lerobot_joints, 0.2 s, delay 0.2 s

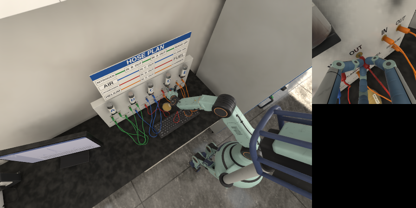R joints -23 40 93 -103 43 -90, 679 123 166, 79 -36 -50, -62 -47 -63, 8, tips 0 -9 142, 13 5 144, -12 4 144. Torso joints 268. Base. Camera 169 609 1216, 38 -26 -89, -54 -84 1
{"j1.pos": -22.8, "j2.pos": 40.2, "j3.pos": 92.6, "j4.pos": -103.4, "j5.pos": 42.6, "j6.pos": -90.2, "grip.pos": 5, "thumb_x.pos": 0.0, "thumb_y.pos": -9.1, "thumb_z.pos": 142.0, "index_x.pos": 12.5, "index_y.pos": 4.8, "index_z.pos": 143.8, "middle_x.pos": -12.3, "middle_y.pos": 4.5, "middle_z.pos": 144.0, "t1.pos": 268.0, "forward.pos": 0.0, "left.pos": 0.0, "turn_left.pos": 0.0}

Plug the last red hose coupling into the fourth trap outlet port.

{"j1.pos": -22.2, "j2.pos": 41.4, "j3.pos": 90.3, "j4.pos": -102.6, "j5.pos": 41.9, "j6.pos": -91.8, "grip.pos": 0, "thumb_x.pos": 0.0, "thumb_y.pos": -6.7, "thumb_z.pos": 141.3, "index_x.pos": -5.5, "index_y.pos": 0.8, "index_z.pos": 133.9, "middle_x.pos": 6.8, "middle_y.pos": -0.3, "middle_z.pos": 133.0, "t1.pos": 268.0, "forward.pos": 0.1, "left.pos": 0.0, "turn_left.pos": 0.0}
